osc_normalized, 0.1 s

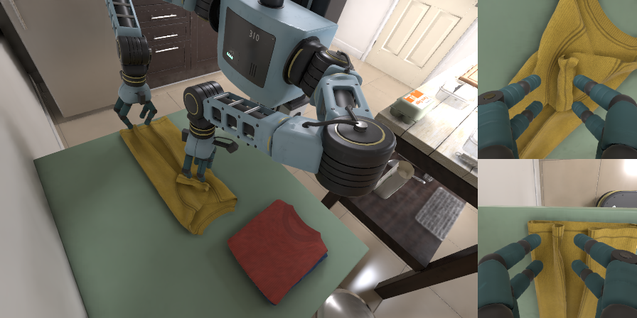R 407 -138 61, 15 0 -99, -99 -1 -15, 37, tips 19 -26 131, 19 27 131, -19 26 131, -19 -26 131. L 349 141 71, 7 5 -100, 80 59 9, 37, tips 19 26 131, 19 -27 131, -19 -27 131, -19 27 131. Base. Camera 568 471 596, -49 -43 -76, -77 62 14

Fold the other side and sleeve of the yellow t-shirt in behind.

[0.007, 0.008, 0.003, 0.000, 0.083, 0.001, 0.35, 0.000, 0.000, 0.000, 0.000, 0.000, 0.000, 0.000, 0.000, 0.000, 0.000, 0.000, 0.000, 0.008, 0.006, 0.005, -0.048, 0.056, -0.004, 0.35, 0.000, 0.000, 0.000, 0.000, 0.000, 0.000, 0.000, 0.000, 0.000, 0.000, 0.000, 0.000, 0.000, 0.000, 0.000]
